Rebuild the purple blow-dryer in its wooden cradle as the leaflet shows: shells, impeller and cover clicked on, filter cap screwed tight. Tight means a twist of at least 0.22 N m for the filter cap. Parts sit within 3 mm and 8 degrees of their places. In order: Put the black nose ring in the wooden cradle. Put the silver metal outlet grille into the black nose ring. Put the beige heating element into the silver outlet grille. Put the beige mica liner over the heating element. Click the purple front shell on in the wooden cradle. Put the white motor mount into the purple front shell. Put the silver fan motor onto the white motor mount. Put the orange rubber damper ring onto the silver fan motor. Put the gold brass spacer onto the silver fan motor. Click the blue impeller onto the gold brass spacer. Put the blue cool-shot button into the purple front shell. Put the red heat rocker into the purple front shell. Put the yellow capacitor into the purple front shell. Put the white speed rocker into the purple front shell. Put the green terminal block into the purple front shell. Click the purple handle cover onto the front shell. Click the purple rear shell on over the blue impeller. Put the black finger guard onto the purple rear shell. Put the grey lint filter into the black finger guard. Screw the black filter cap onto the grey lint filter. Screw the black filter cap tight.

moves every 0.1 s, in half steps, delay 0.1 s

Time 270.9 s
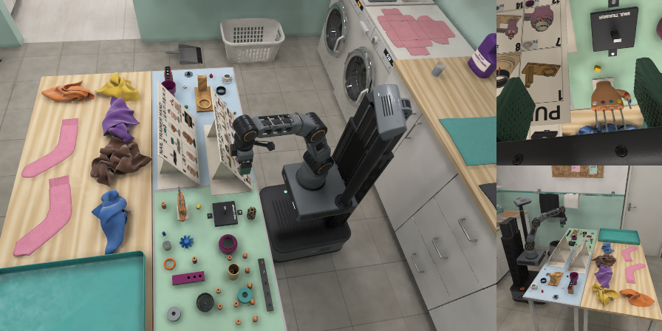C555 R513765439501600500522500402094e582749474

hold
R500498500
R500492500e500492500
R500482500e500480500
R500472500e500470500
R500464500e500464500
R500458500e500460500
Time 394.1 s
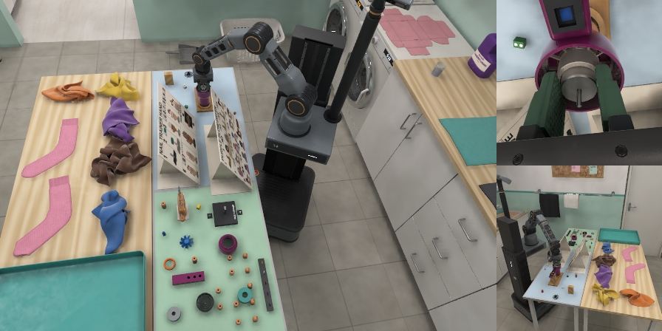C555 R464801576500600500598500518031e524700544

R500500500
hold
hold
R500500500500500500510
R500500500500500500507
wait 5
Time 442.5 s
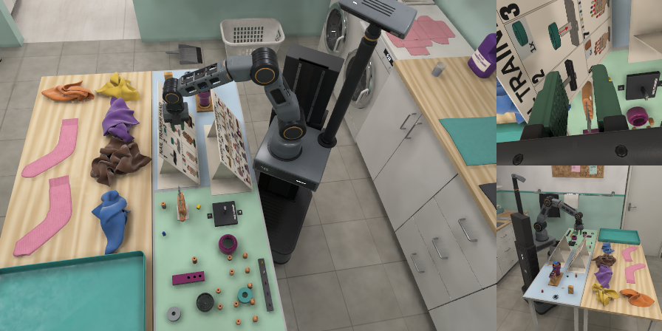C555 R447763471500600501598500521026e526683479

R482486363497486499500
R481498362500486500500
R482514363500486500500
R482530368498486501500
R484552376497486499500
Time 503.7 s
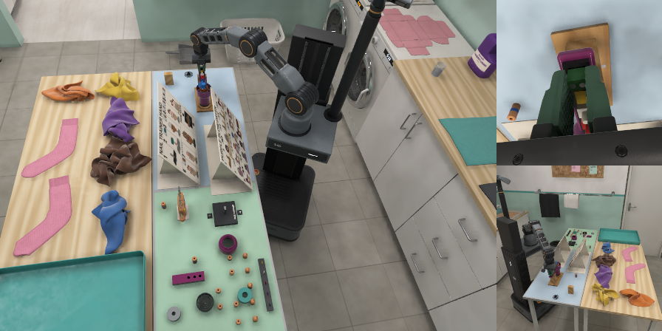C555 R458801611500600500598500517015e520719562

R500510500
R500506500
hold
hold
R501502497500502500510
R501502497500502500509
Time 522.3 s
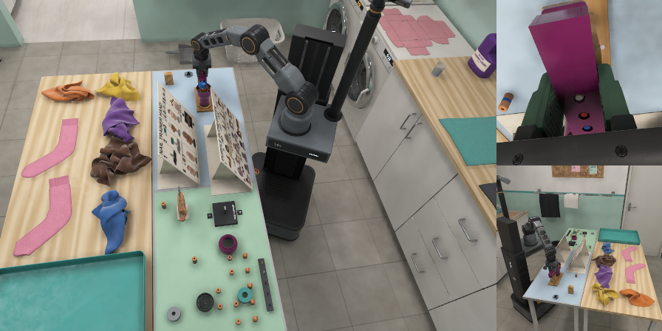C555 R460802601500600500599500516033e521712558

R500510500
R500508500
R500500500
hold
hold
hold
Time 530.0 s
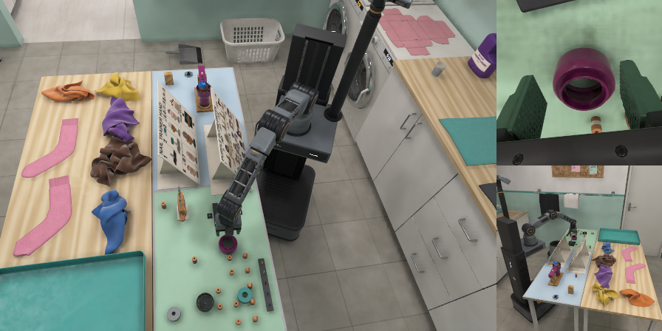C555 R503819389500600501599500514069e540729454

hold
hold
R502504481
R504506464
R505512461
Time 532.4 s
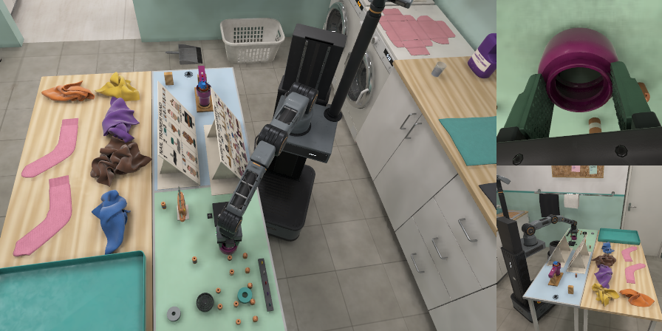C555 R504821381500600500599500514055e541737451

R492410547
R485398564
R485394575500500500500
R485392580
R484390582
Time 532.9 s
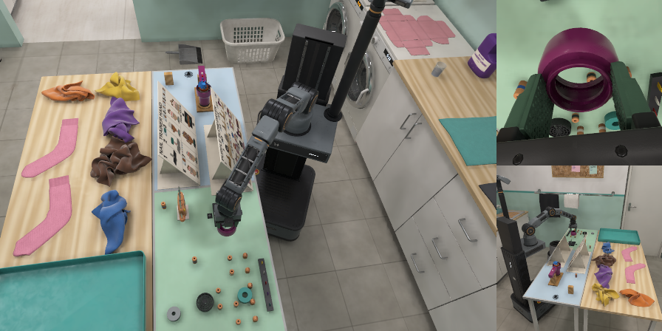C555 R502799393499600499599501514055e542714461

R485392580
R485392580
R485392580
R485394580502498499500
R486404573
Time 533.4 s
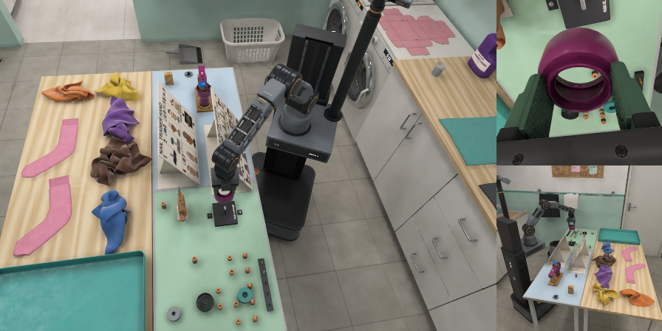C555 R497767416499600499599501514055e547690483

R486420565
R485444568
R483464581
R480484605
R474496621
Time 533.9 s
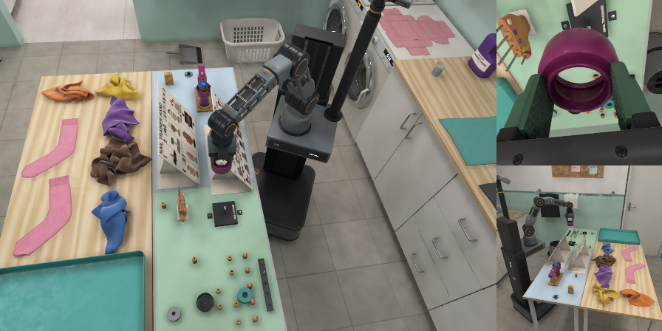C555 R493751437500600499599500515055e553681497

R473500631
R473498631
R474498633
R474500633
R474500633
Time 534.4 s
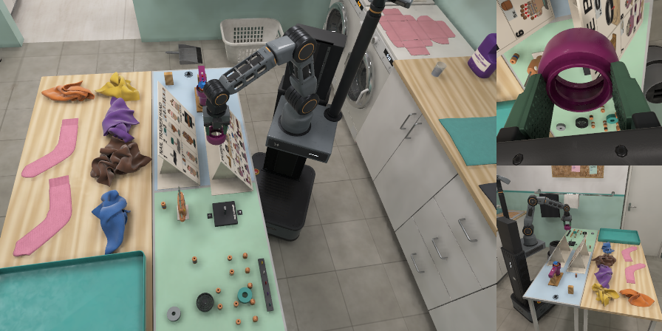C555 R486751471500600499599500515055e559677511

R472500634503498501500
R472500634
R472500634
R472500634
R472500634
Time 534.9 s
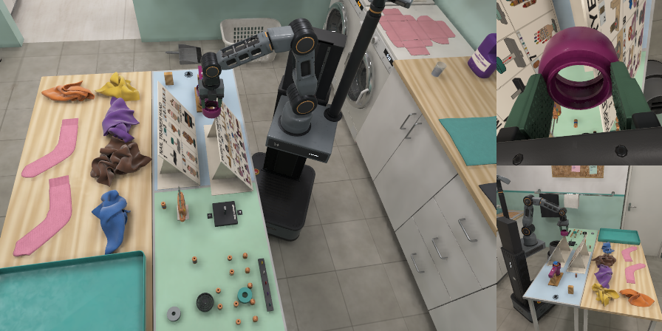C555 R479751506500600499599500516055e559676518

R474500633
R474500633
R472500634
R473502631
R474514621
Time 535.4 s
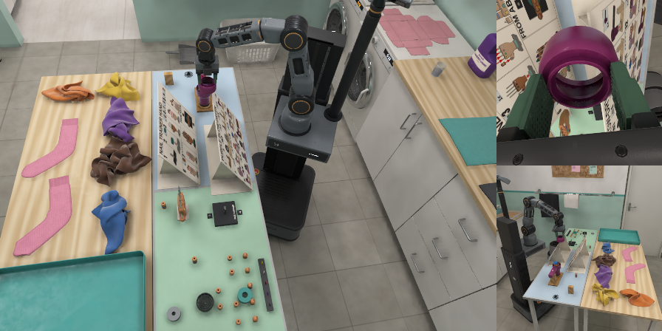C555 R472751541500600499599500516055e551679526

R477532608503498501500
R478560597
R479584587502500499500
R482596579
R483598572
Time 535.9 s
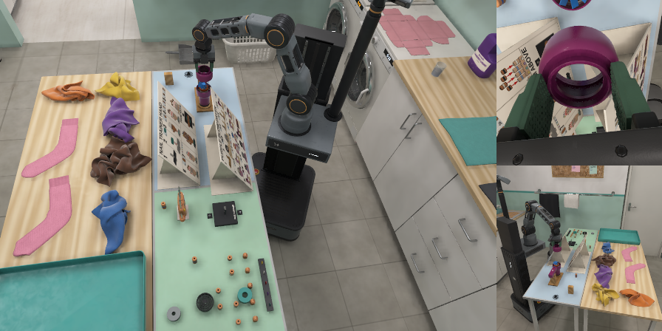C555 R466765567500600499599500516055e538687537

R488594551
R492586529
R497570511
R499552503
R500528500
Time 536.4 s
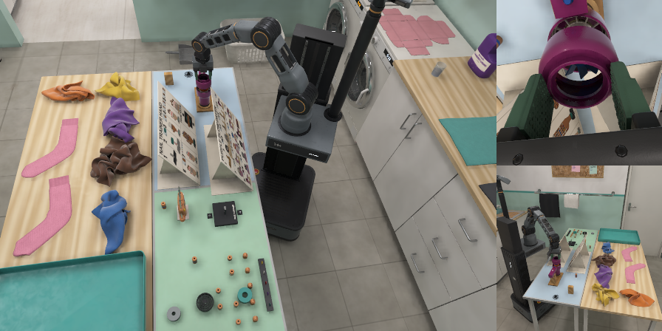C555 R464787577500600499599500516055e529695544

hold
hold
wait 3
R498500501
R498502501
R500506500
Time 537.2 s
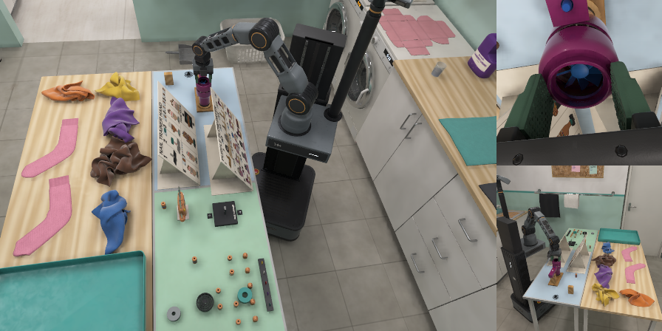C555 R464789577500600500599500516055e529695544

R500510500
R500512500
R500510500
R500506500
R500504500
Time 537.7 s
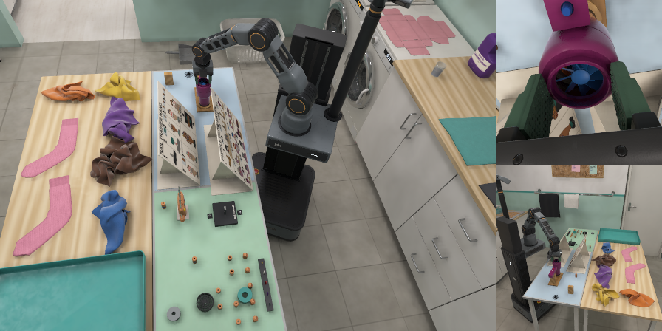C555 R464791577500600499599500516055e528696544

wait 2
R500506500
R500510500
R500514500
R500518500
R500522500
R500526500
R500528500
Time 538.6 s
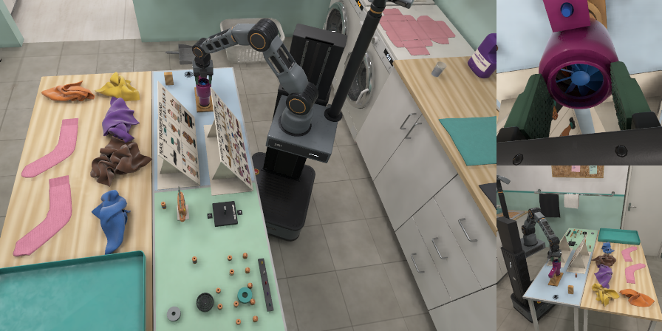C555 R464792577500600500599501516055e528696544

R500532500
R498502501500500500500
hold
hold
R502496499
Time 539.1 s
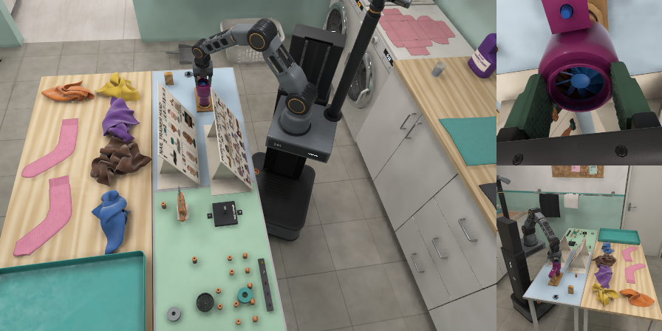C555 R464793577499600500599501516055e528696544

hold
hold
R500496500500500500510
R502498499500500500507
hold
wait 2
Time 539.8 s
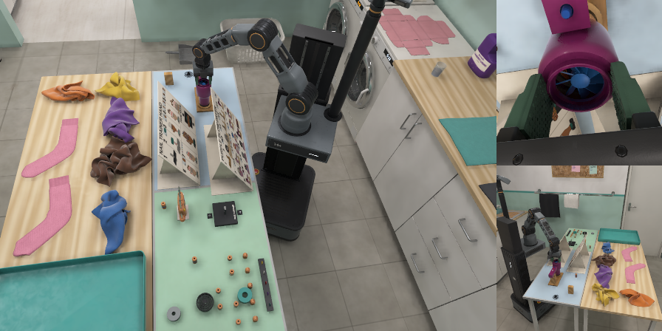C555 R464792577499600500599501516059e528696544

hold
R500500500
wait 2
R500482500
R500466504
R498466521502498499500
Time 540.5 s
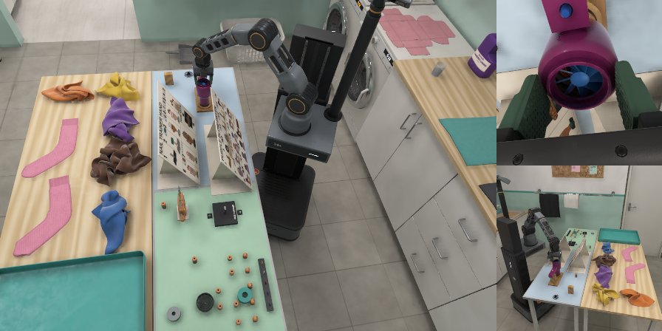C555 R464790577499600500599501516062e529695544

R493476539502498499464
R489484562
R486484574
R489488566
R492490547
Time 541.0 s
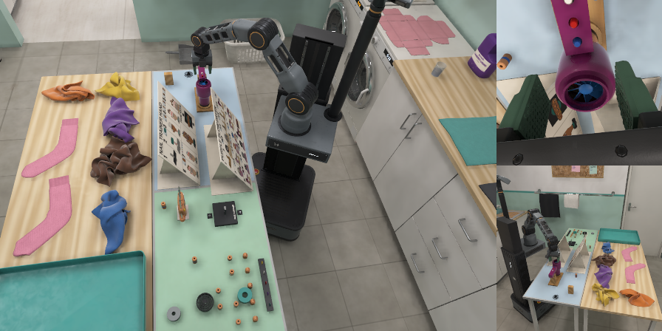C555 R462784589500600500599500517061e528698549

R496494522
R499498507
hold
R500500500
hold
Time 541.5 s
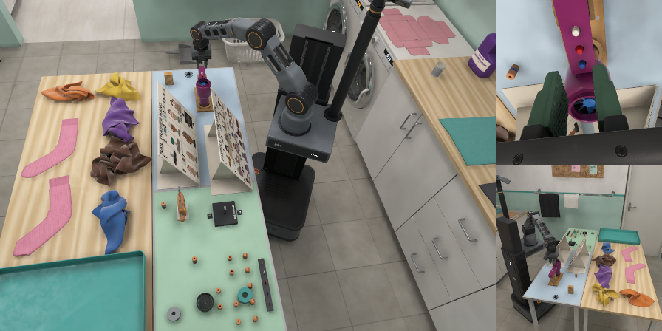C555 R461783596500600500599500517026e527701552

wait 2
B497500502
B490500509
B479500520
B467499530
R500500500 B456498539
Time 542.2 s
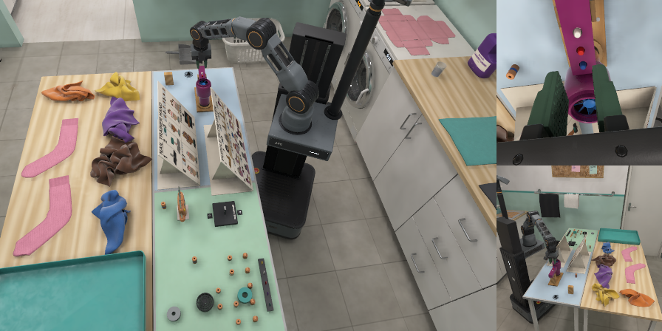C555 R460783597500600500598500521026e528701557

B448498546
B441497551
B436497556
B433496559
B433496558
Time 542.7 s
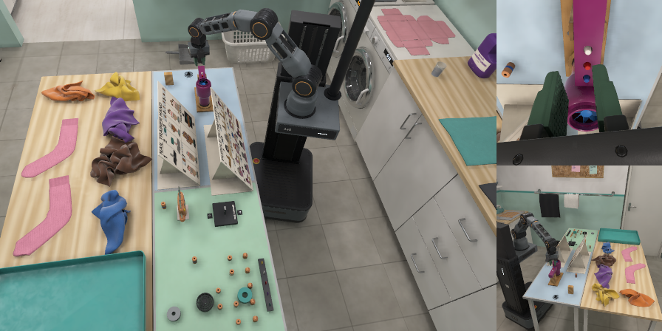C555 R456783603500600500592500538026e530701577

B434497557
B438497552
B444497549
B452498543
B461499533
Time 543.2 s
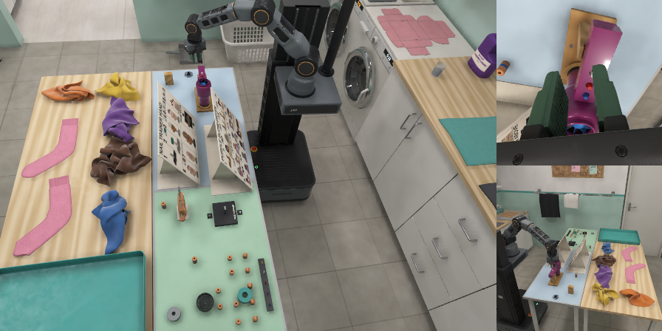C555 R451783609500600500583500556026e529701598

B471499524
R500500500 B482499515
hold
hold
hold
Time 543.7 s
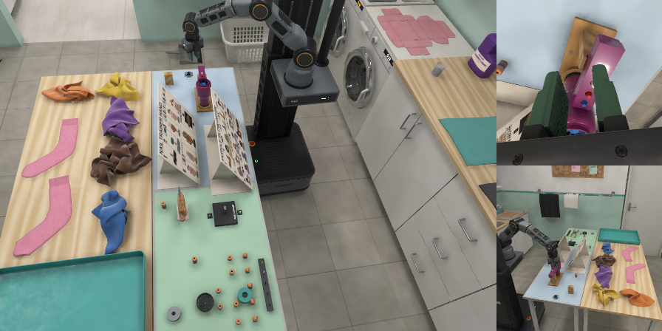C555 R449783611500600500579500561026e527701604

hold
R492522515 B500500500
R486546530
R475576549
R470594560
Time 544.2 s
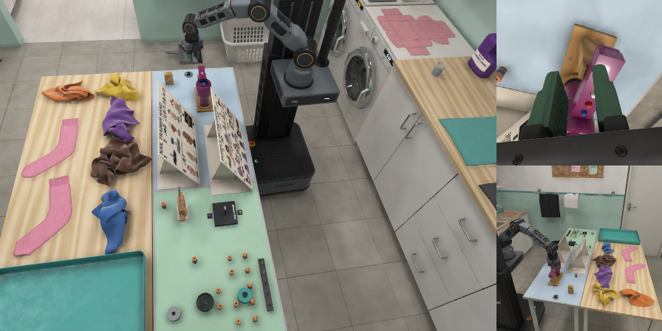C555 R447789616500600500579500561026e523707607

R468608568
R466608569500498500500
R468606566
R470596560
R478576545
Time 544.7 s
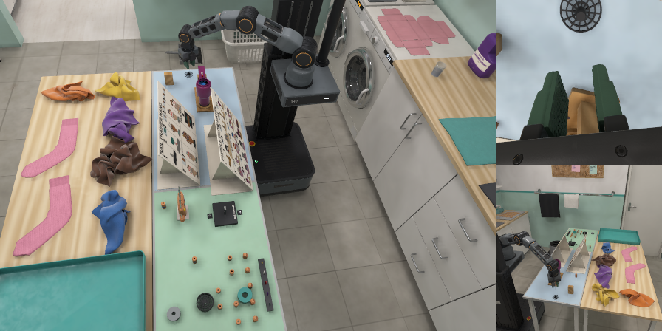C555 R438817633501600500579500562026e512734616

R484548531
R492522515
R498508505
hold
hold
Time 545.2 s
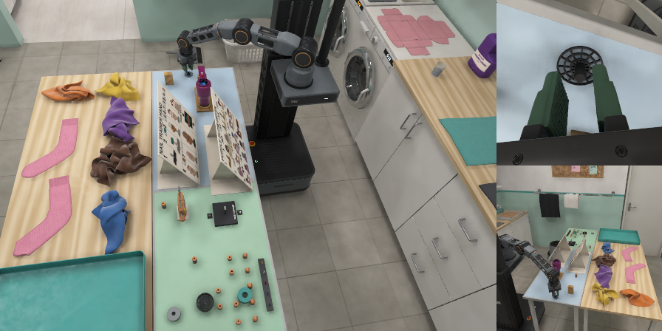C555 R435826639500600500579500562026e511743618

hold
hold
R501512497
R504526495
R504530495
R502522499
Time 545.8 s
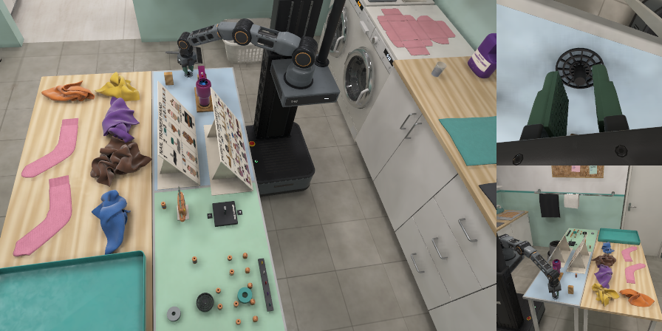C555 R436830638500600500579500562026e511745618

R500514500
hold
hold
R500498500500500500480
hold
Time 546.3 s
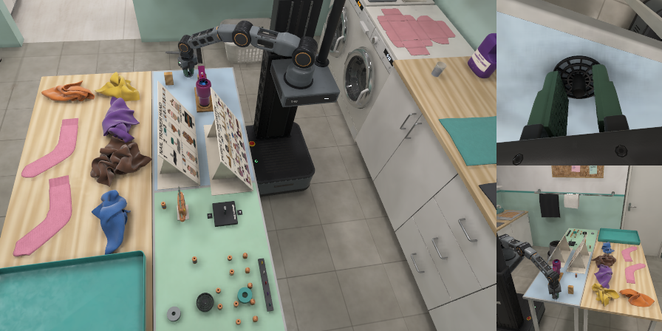C555 R436832638500600500579500562026e510747618

hold
hold
hold
hold
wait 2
R500474500
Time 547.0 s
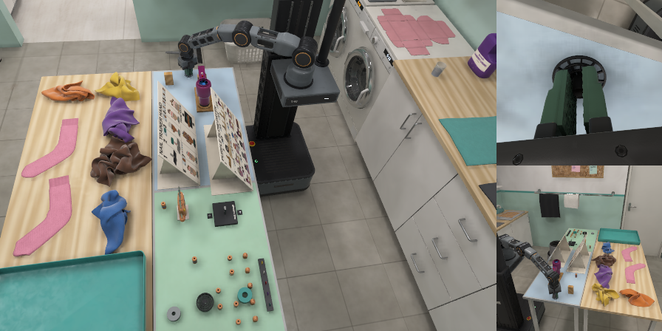C555 R436832638500600500579500562010e510747618

R503446496
R511416481
R520402465
R527388452
R533386447
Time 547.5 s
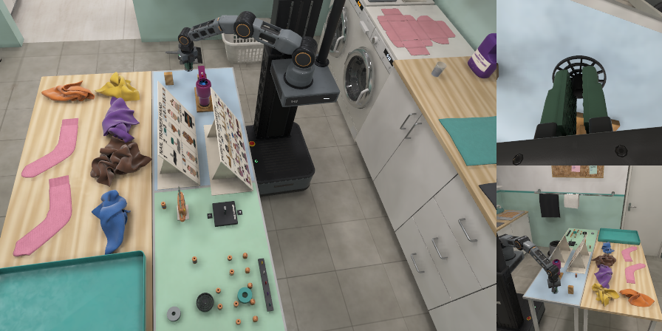C555 R439814633500600500579500562010e515725614

R537392441
R540402433
R548420419
R554442407
R556458404
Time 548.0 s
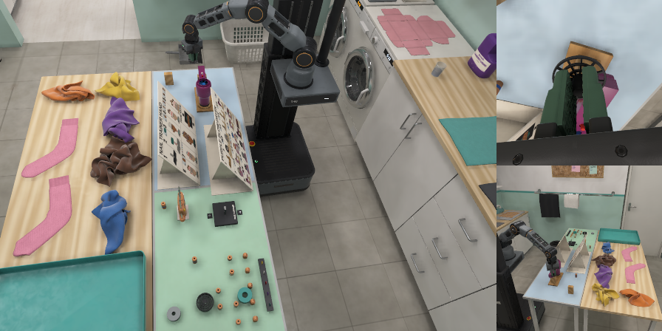C555 R450788615499600500579500562010e528701604

R554464407
R543474426
R529484451
R512492476
hold
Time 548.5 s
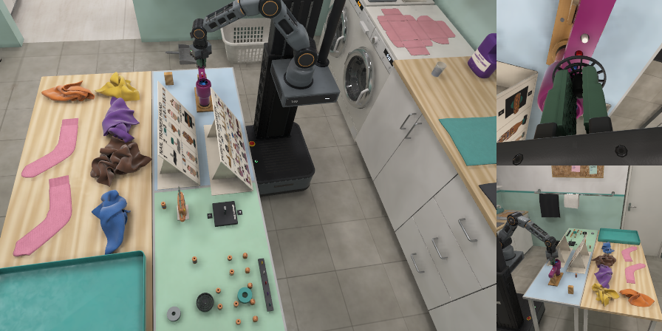C555 R461781597500600500579500562010e536692597

hold
hold
B503500498
B510500491
B521500481
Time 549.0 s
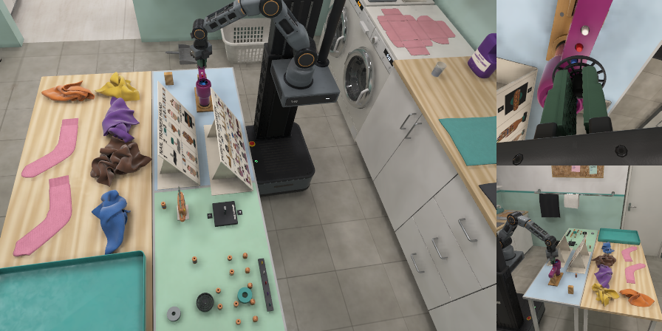C555 R461781596500600500579500561010e536692596

B533499471
R502500499500502500500 B544499463
B552498456
B558497450
B563497445
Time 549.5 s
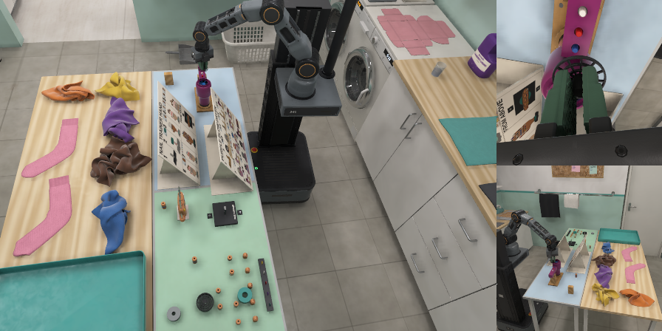C555 R463781591500600500588500548010e538692579

B566497446
B568497444
R500500500 B566497443
B561497447
B556497453
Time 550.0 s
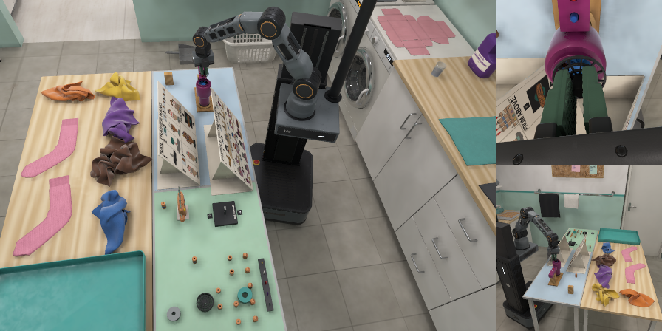C555 R465781581500600500596500529010e535692555

B549498460
B540499468
B528499476
R499500503 B517499485
R500500500
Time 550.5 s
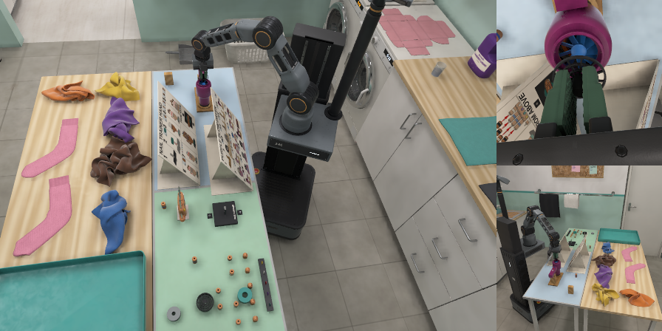C555 R464781576500600500598500518010e532692542

hold
hold
hold
hold
R499512507 B500500500
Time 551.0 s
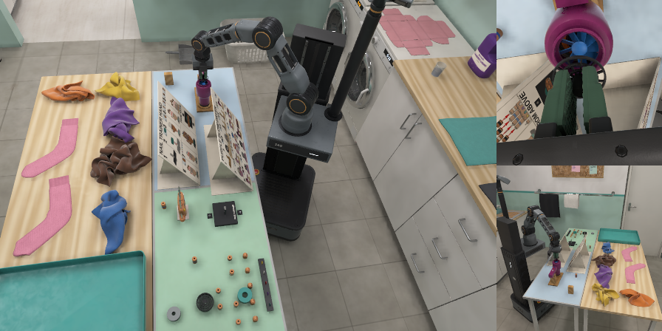C555 R464781575500600500598500518010e532692541

R499524512500502500500
R500530509
R499524503
R500514500
hold
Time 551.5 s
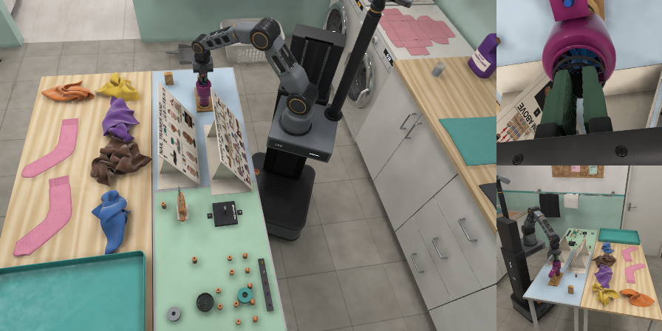C555 R464787577500600500598500517010e530695543

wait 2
R502500499
R502504499
R500508500
R500510500
R500510500
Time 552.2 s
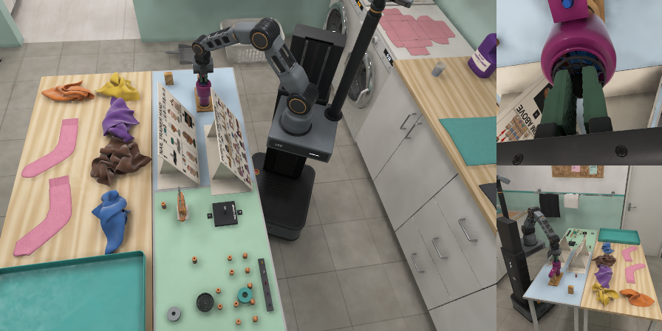C555 R464788577500600500598500517010e530695543

R502512499
R500512500
R500508500
R500506500
hold
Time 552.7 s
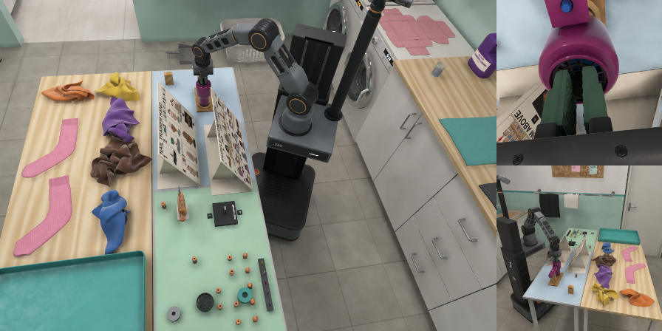C555 R464791577500600500598500517010e529696544

hold
R499502498500500500510
R499502498501500502507
hold
R500502500500500500500
hold
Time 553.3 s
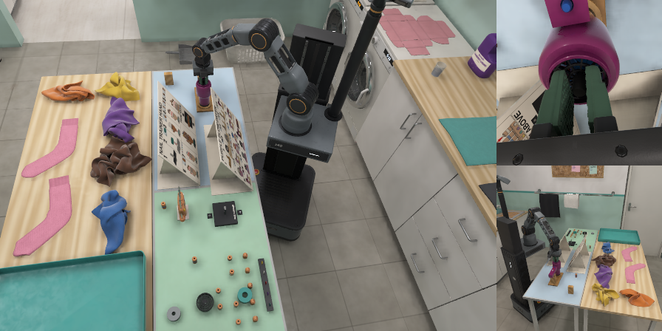C555 R464791576500600500598500517020e529696544

hold
hold
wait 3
R500478500
R500456496
R502442481
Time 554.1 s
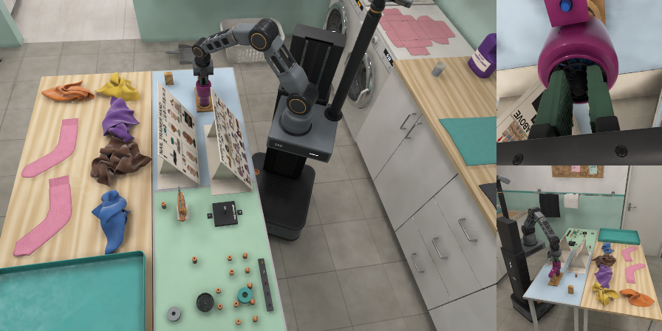C555 R464788576500600500598500517017e530694543

R504438464500500500540
R504436442500500500540
R505434421500500500540
R506432407500500500540
R506434402500502500533
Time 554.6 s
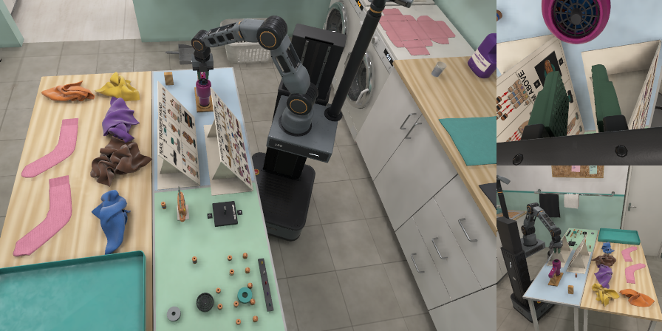C555 R465771562500600501598500517034e539685533

R507446404
R507462409
R506476427497500499500
R504488451
R500496478
